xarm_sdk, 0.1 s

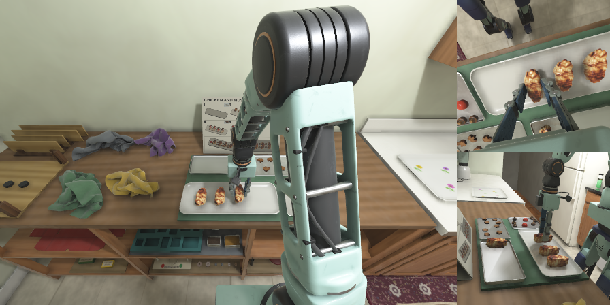R 432 94 954, 0 0 -100, -1 100 0, 39. Base. Camera 3 135 1569, 73 0 -68, 1 -100 0
arm.set_servo_cartesian([431.9, 94.4, 954.4, 179.7, -0.1, -179.4])
arm.set_gripper_position(241)
base.move(0.0, 0.0, 0.0)

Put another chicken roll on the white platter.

arm.set_servo_cartesian([431.9, 94.4, 950.4, 179.8, -0.2, -179.4])
arm.set_gripper_position(236)
base.move(-0.2, 0.0, 0.0)
